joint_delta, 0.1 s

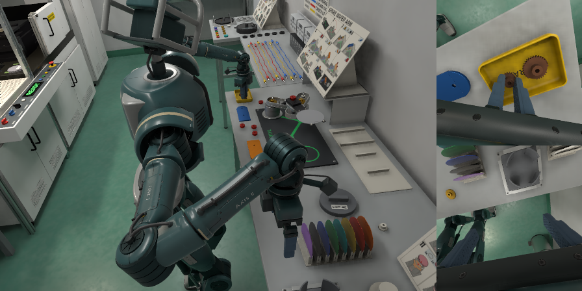R joints 98 99 -74 121 101 -111 24, 284 -445 263, 1 0 -100, -1 -100 0, 110. L joints 57 86 -80 74 -85 67 -51, 353 621 18, 1 0 -100, 60 80 0, 15. Torso joints 442. Base. Camera 157 -886 837, 2 80 -60, 99 -8 -9

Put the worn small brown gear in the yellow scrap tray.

L498498499498501497499492 B500500500
